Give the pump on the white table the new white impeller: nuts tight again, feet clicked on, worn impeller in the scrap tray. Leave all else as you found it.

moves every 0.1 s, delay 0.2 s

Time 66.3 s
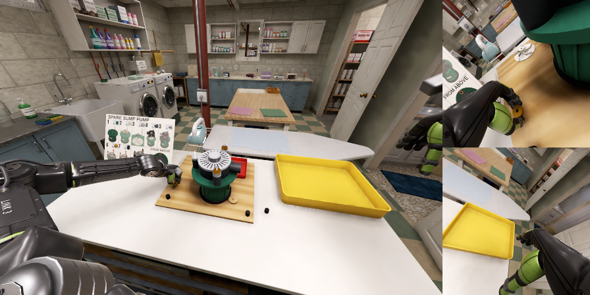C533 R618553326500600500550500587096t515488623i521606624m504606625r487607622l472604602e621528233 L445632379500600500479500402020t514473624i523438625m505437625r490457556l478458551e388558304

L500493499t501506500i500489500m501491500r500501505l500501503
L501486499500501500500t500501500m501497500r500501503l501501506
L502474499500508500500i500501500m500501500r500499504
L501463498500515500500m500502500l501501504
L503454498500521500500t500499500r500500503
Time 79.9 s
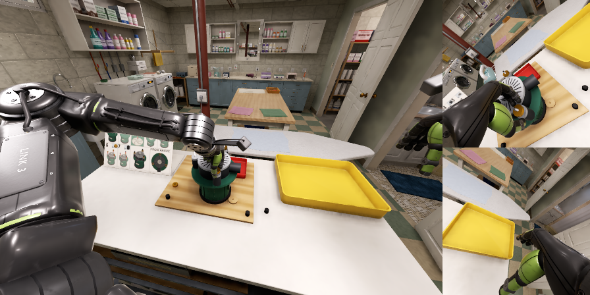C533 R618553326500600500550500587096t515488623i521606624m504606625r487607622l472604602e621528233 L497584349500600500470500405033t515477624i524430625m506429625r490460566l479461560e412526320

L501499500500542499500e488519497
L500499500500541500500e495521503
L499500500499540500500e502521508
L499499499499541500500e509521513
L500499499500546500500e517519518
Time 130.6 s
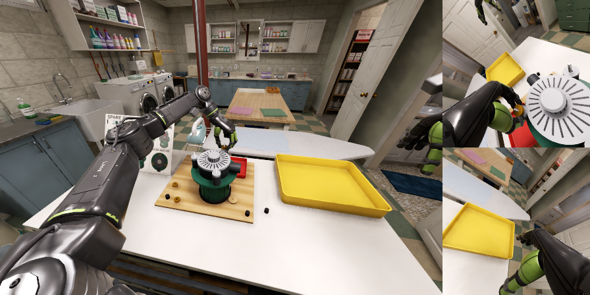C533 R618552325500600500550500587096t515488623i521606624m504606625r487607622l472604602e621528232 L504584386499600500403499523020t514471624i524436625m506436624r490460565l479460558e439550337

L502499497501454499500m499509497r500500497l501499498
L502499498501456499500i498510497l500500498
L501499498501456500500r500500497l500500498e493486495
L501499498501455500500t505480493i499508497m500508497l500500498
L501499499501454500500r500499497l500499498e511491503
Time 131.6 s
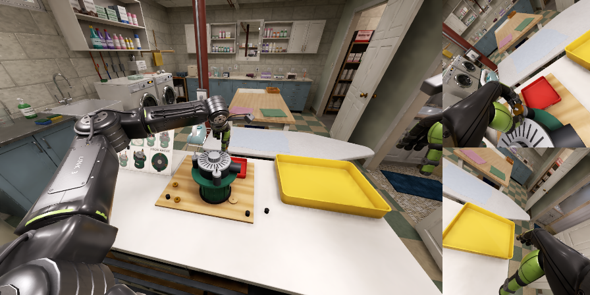C533 R618552326500600500550500587096t515488623i521606624m504606625r487607622l472604602e621528233 L504584386500600499496499400017t515468624i524436625m506437624r491459557l479459552e428541333

L500497500502444501500i498511496r500499499e556492505
L499498500501444501500e558485499
L498497500501446501500e559481493
L498495500502447501500e558493492
L499494500502456501500t501481493i499510497r500499500e550504492
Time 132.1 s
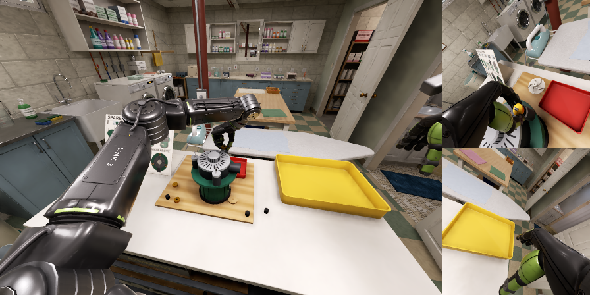C533 R618553325500600500550500587096t515488623i521606624m504606625r487607622l472604602e621528233 L504585386501600499584499446017t516469624i523436625m506438624r490458556l478458551e454535336

L498497500501471501500e537504492
L498498500501485500500
hold
L497498499500499500500
hold
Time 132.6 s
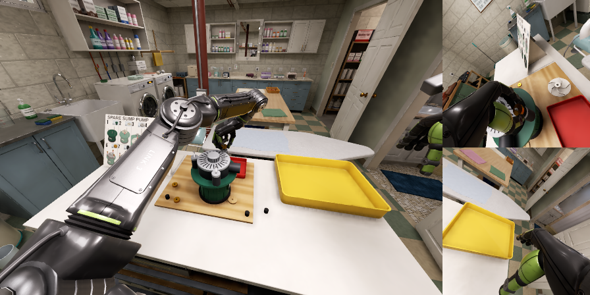C533 R618553325500600500550500587096t515488623i521606624m504606625r487607622l472604602e620528233 L504584386500600500600500502017t515469624i524436625m506437624r490457556l478458551e475534332

hold
L498496499
L499492499e507495496
L499485499e510491494
L499479499e511489492
L498479499e511490492
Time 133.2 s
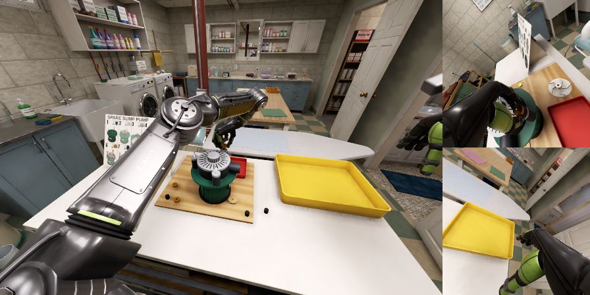C533 R618553325500600500550500587096t515488623i521606624m504606625r487607622l472604602e620528232 L504583386499600500600501502017t515469624i524436625m506437624r490457556l478458551e476533331

L499482499e511493493
L499488499e508498495
L499494498e505501498
Le503502500
hold
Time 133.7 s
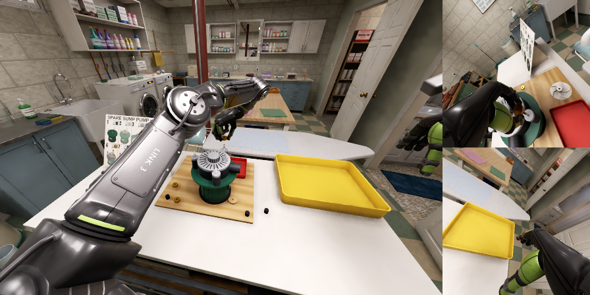C533 R618553325500600500550500587096t515488623i521606624m504606625r487607622l472604602e621528233 L505574386500600500600500502017t515469624i524436625m506437624r490457556l478458551e480527328

hold
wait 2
L498499498t501482494
hold
L498499498
hold
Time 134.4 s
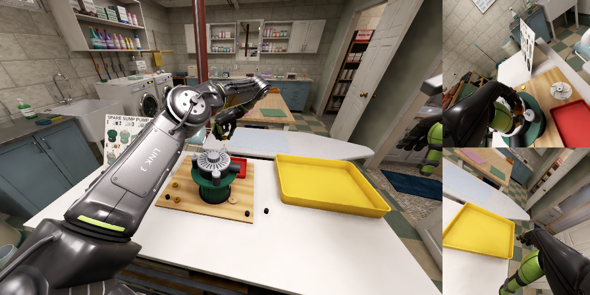C533 R618553325500600500550500587096t515488623i521606624m504606625r487607622l472604602e621528232 L505574386499600500600501502017t515469624i524436625m506437624r490457556l478458551e480527328

hold
L493499499500503500500
L486498499500509500500e477492504
L475497499500517500500
L465496499499525499500
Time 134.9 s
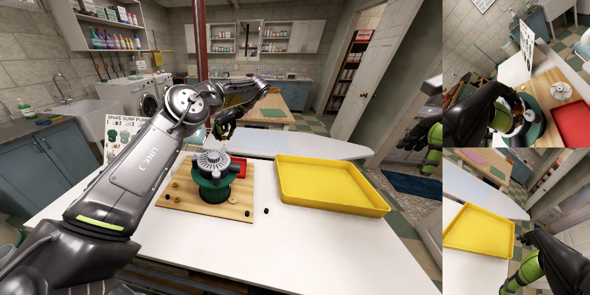C533 R618553325500600500550500587096t515488623i521606624m504606625r487607622l472604602e621528232 L504574385499600500600501501017t515469624i524436625m506437624r490457556l478458551e478525328

L457496499499532499500
L453498499499535500500
L453503499499537500500e425504492
L456508499499538500500e422522492
L459516499499538499500e425538491
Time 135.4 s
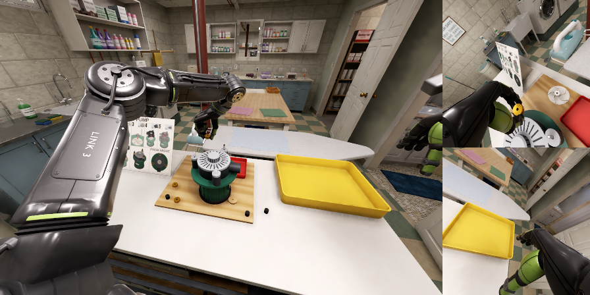C533 R618553325500600500550500587096t515488623i521606624m504606625r487607622l472604602e621528232 L485572386500600500587500451017t515469624i524436625m506437624r490457556l478458551e445516327

L463525499499537499500e433547487
L470534499500537500500e444548483
L478539498500537500500e455542480
L485542498500537499500e465533479
L490545498500537499500i498511496e473530481
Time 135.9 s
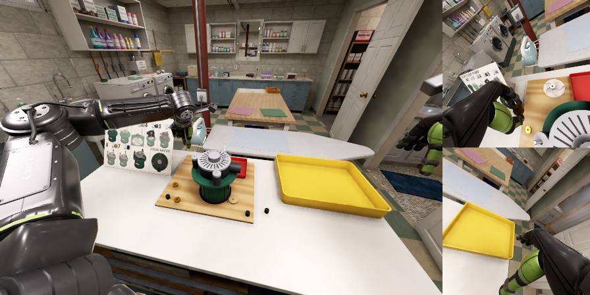C533 R618553326500600500550500587096t515488623i521606624m504606625r487607622l472604602e621528233 L465581387500600500540500409017t515469624i524436625m506437624r490457556l478458551e407536320

L493546498500538499500e481527485
L495546498500537499500
L497544498500535499500
L498541498500533500500
L498538499500530500500
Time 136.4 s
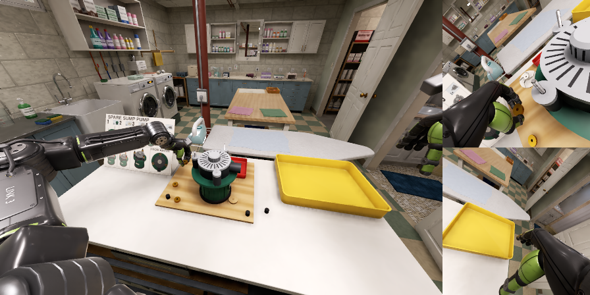C533 R618552326500600500550500587096t515488623i521606624m504606625r487607622l472604602e621528233 L458607387500600500464500407017t515469624i523436625m506437624r490457556l478458551e394551311

L499535500500527499500
L500528500500518499500
L500520499
L500514498
L500510498501500500500
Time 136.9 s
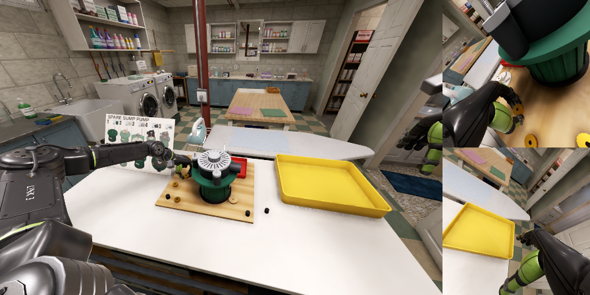C533 R618552326500600500550500587096t515488623i521606624m504606625r487607622l472604602e621528233 L457627387500600499424500435017t515469624i523436625m506437624r490457556l478458551e396555314

L501505498
hold
hold
L500501499t502484495i499510497
L500500499t501493498i500504499m500503499
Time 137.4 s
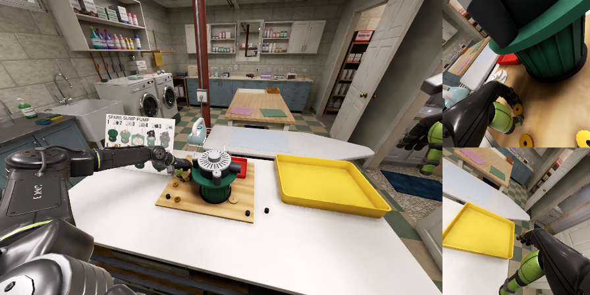C533 R618552326500600500550500587096t515488623i521606624m504606625r487607622l472604602e621528233 L457632387501600500422501437017t514469624i523436625m506437624r490457556l478458551e397556316

Lt500501500i500499500m500499500
Lt500502500i500497500m500497500
Lt499504500i499496500m500496500
L500499498t500509500i500492500m500492500r500501502l500501502
L500494498t500511501i500491501m500493501r500500504l500501503
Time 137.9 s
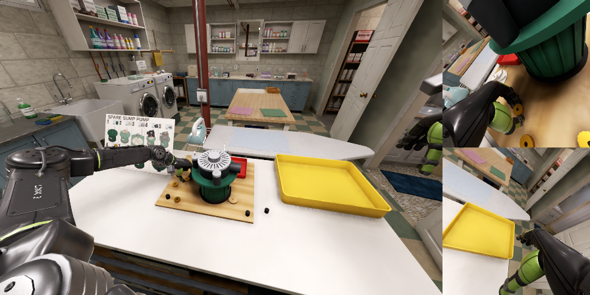C533 R618552326500600500550500587096t515488623i521606624m504606625r487607622l472604602e621528233 L457632387501600500422501437020t514470624i524434625m506436624r490457556l478458551e397556315

L500486498t501510501i500491501r500501504
L501473498500499500500t501503500i500499500r500503504l501502504
L502461498500498500500t500504500i500497500m500494500r500502504
L505452497500498500500t500509500i500492500m500489500r500502503l501501503
L507447496500497500500r500500502l500500502
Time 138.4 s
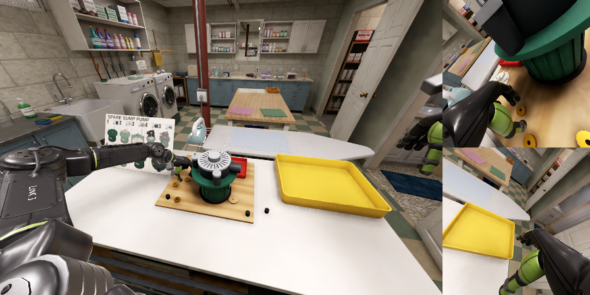C533 R618552326500600500550500587096t515488623i521606624m504606625r487607622l472604602e621528233 L457627386501600500422500437041t515482624i523424626m506428625r490459561l478460555e396555313

L511446495500497500500r500500502l500500502
L513447493500497500500
L517449491499496501500r500500502l500500501
L520449490499496501500
L526452487500497500500e510482508
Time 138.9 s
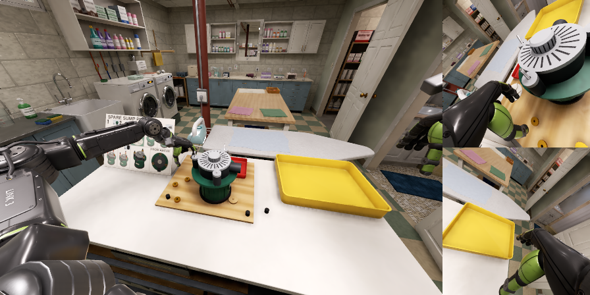C533 R618552326500600500550500587096t515488623i521606624m504606625r487607622l472604602e621528233 L461602385501600501425501433058t515490624i523416626m506417625r490460565l479461559e394551311

L531457485500497500500
L537466481500497500500
L541477479500497500500
L541488479500497500500
L536498481500497500500e518486511
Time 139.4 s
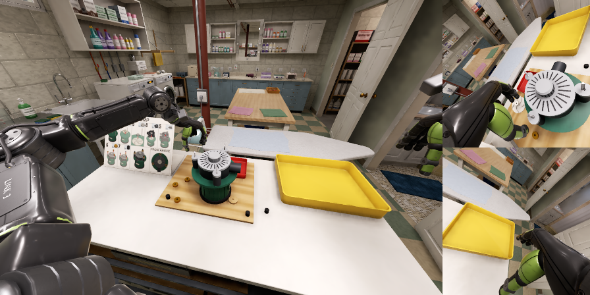C533 R618553326500600500550500587096t515488623i521606624m504606625r487607622l472604602e621528233 L477576377500600500431500428059t515491624i523416626m506417625r490460566l478461559e399543315

L526502486
L516502491500499500500
L507501495
hold
hold
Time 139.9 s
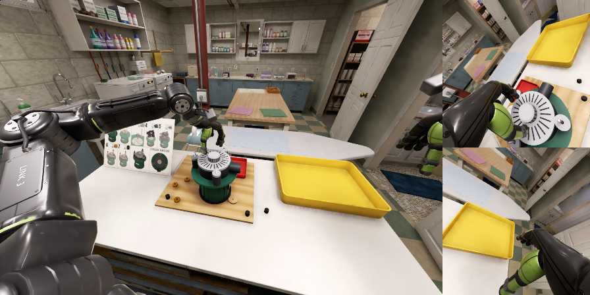C533 R618553326500600500550500587096t515488623i521606624m504606625r487607622l472604602e621528233 L493574369500600500434500425059t515491624i523416626m506417625r490460566l479461559e407537320

hold
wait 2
L501498499
hold
hold
L500499499
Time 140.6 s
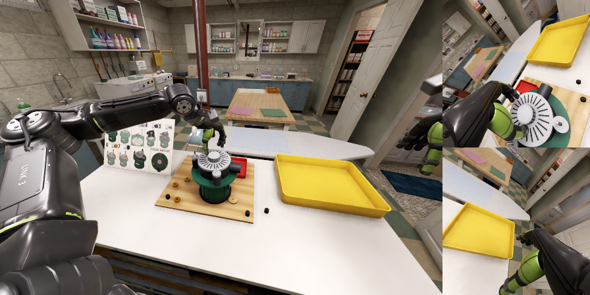C533 R618552326500600500550500587096t515488623i521606624m504606625r487607622l472604602e621528233 L494574369500600500434500425059t515491624i523416626m506417625r490460566l479461559e407537321

hold
L500501499
L500506499
L499511499
L499516499
L499518499t500489500i500510500m500510500
L499515499t500488500i500512500m500512500
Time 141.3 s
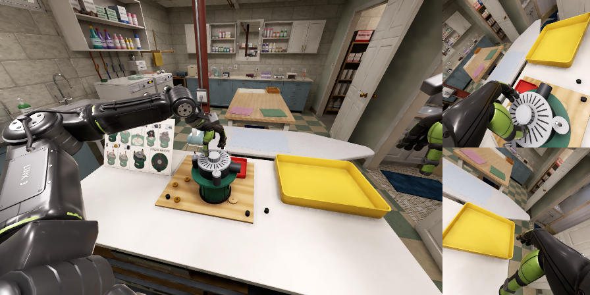C533 R618553326500600500550500587096t515488623i521606624m504606625r487607622l472604602e621528233 L494577369500600500434500425059t515491624i523416626m506417625r490460566l479461559e407538321

L499509498t500488500i500512500m500512500
L500503499t500498500i500503500m500502500
Lt501487498i499505499m500504498r500499498l500500499
Lt502476494i499510497m500509496r500500497l501500497
Lt503471492i499512497m500512496r500500497
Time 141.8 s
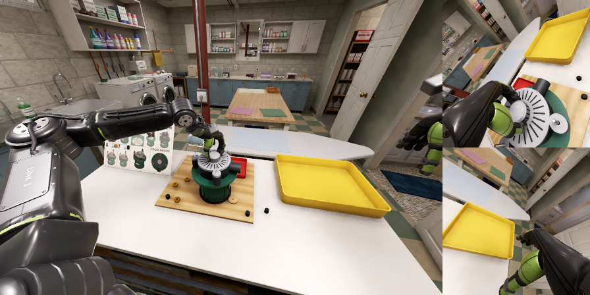C533 R618552326500600500550500587096t515488623i521606624m504606625r487607622l472604602e621528233 L494583369500600500434500425043t514484625i524426626m506426626r490460566l478461559e406540321

Lt503473493r500500497l501499497
L500500499t503471492i498515497m500515496r500500497
Lr500500497l500500498
Lr500500497l500500498
hold
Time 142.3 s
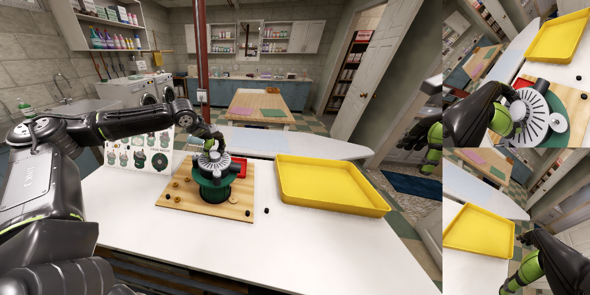C533 R618552326500600500550500587096t515488623i521606624m504606625r487607622l472604602e621528233 L494583369500600500434500425040t515481624i524426625m506426625r490460561l479460555e407540321

Lr500499497l500499498
hold
hold
L500496499r499499499l500499499
L500492499
L501485499501500500500
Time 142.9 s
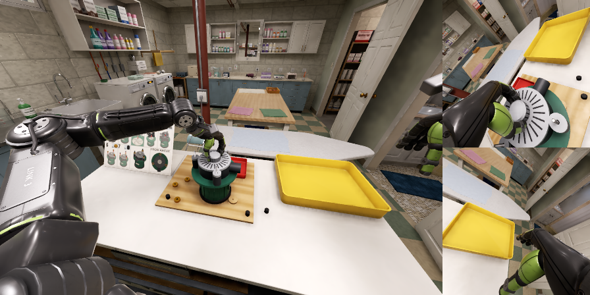C533 R618553326500600500550500587096t515488623i521606624m504606625r487607622l472604602e621528233 L494583369500600500434500425040t515481624i524426625m506426625r491459557l479460552e407540321

L500481499r500499499l500499499e503492500
L500478499e503489499
L500478499
L500481499
L500486499
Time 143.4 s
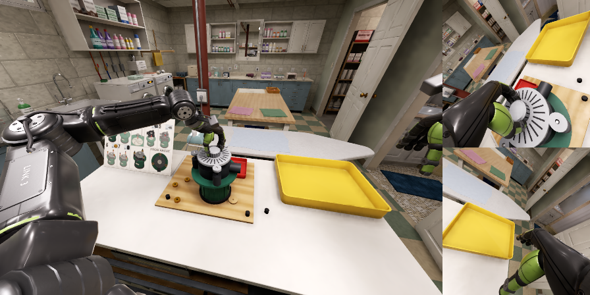C533 R618553325500600500550500587096t515488623i521606624m504606625r487607622l472604602e621528233 L494578369500600500434500425040t515481624i524426625m506426625r490458556l478458551e407537321

L500491498
hold
L500498499
hold
L501498498
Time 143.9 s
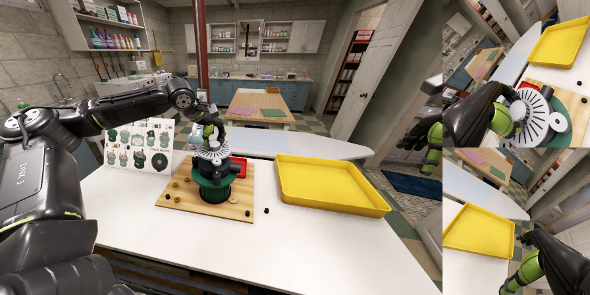C533 R618553326500600500550500587096t515488623i521606624m504606625r487607622l472604602e621528233 L494570369500600500434500425040t515481624i524426625m506426625r490458556l478458551e408535321

L504496495
L508492489
L515487480
L522483472
L528482465
L532483459e520477503
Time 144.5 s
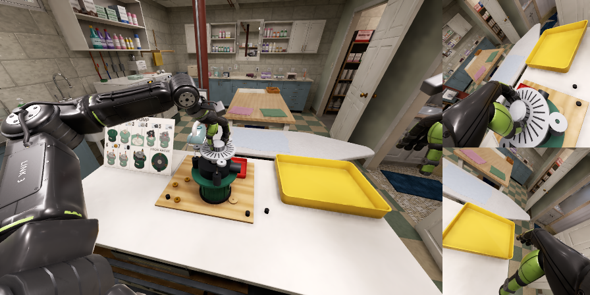C533 R618553325500600500550500587096t515488623i521606624m504606625r487607622l472604602e621528233 L499567363500600500434500425040t515481624i524426625m506426625r490458556l478458551e410533321

L533489457e524476503
L533496457e527479504
L533506459500501500500e530483505
L532514460e533485506
L529523463e534489507
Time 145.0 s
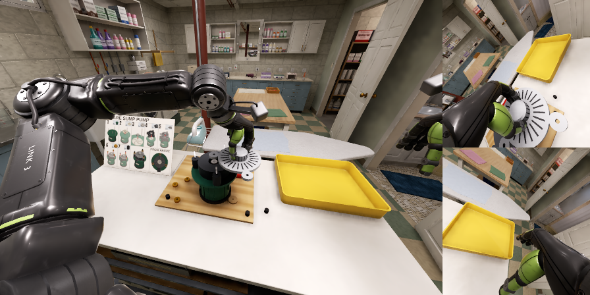C533 R618553326500600500550500587096t515488623i521606624m504606625r487607622l472604602e621528233 L517562341500600501434500425040t515481624i524426625m506426625r490458556l478458551e421522323

L526529466500500500500
L523536470
L520541474
L516545477500501500500e537510510
L513547480e536514509
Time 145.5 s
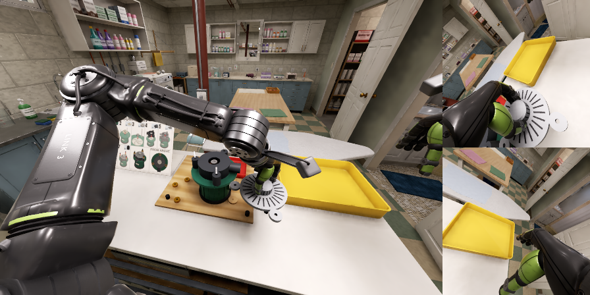C533 R618553326500600500550500587096t515488623i521606624m504606625r487607622l472604602e621528233 L532579323500600501433500426040t515481624i524426625m506426625r490458556l478458551e440517327

L510549484e535520510
L508550487e534526510
L506551490e531531509
L504551493e526534508
L502547495501501500500e521534507
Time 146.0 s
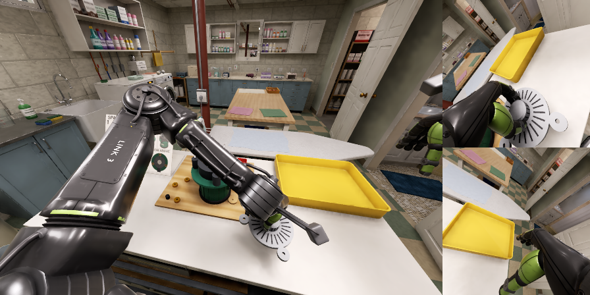C533 R618553326500600500550500587096t515488623i521606624m504606625r487607622l472604602e621528233 L539607314499600500432500426040t515481624i524426625m506426625r490458556l478458551e460526333

L500540497e515531505
L499531498e510524503
L498521499e505517502
L498513499e503511501
L499509500
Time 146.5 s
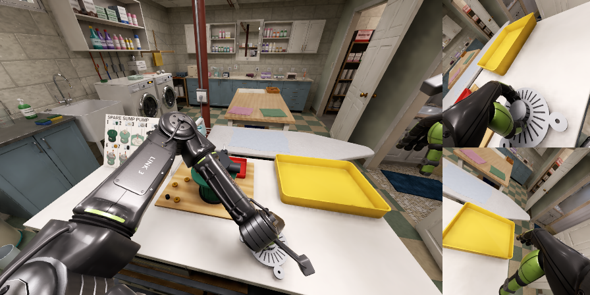C533 R618553325500600500550500587096t515488623i521606624m504606625r487607622l472604602e620528233 L540629312499600501432500427040t515481624i524426625m506426625r490458556l478458551e470543336

L499504500
hold
hold
L499501500
L499502500
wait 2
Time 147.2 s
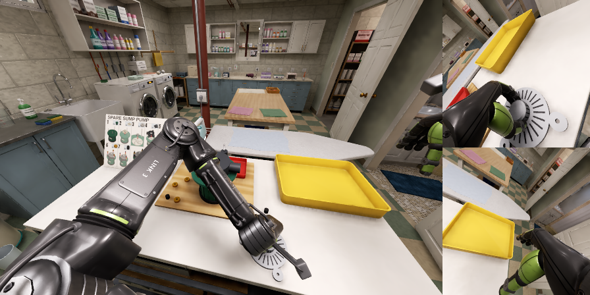C533 R618553326500600500550500587096t515488623i521606624m504606625r487607622l472604602e621528233 L541633312500600501432501427040t515481624i524426625m506426625r490458556l478458551e472547336

L498500500t501478495i499512498m500511497r500499500
L498499500t500492499i500504499m500504499r500499500
Lt500501500i500499500m500499500r500501500
L499499499t500503500i500497500m500497500r500501500
Lt500504500i499495500m500495500
L499498499t500509500i499490500m500489500r500501504l500502503
